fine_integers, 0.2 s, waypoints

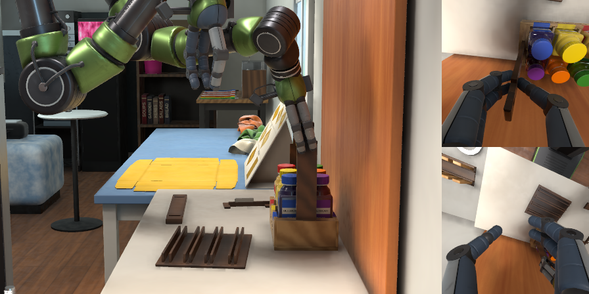R 427 -313 357, 0 1 -100, -43 90 0, 41, tips 0 -30 145, 12 28 147, -12 29 146. L 613 -99 215, 26 -13 -95, 6 99 -12, 1, tips 0 9 144, 12 -10 146, -12 -9 146. Base. Camera 475 -1487 425, -2 99 -15, 100 2 0
42698,-31341,35665,-6850,30618,78,4088,0,-2950,14498,1152,2840,14684,-1152,2856,14637,61333,-9852,21529,551,28635,-1899,150,0,912,14427,1152,-977,14565,-1151,-919,14622,0,0,0

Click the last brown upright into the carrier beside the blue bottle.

42690,-31337,35668,-6851,30620,69,4117,0,-2919,14494,1151,2789,14672,-1151,2841,14637,61479,-9625,20782,523,28706,-2097,0,0,-1513,13108,1151,1401,13273,-1151,1553,13235,5,-21,-3
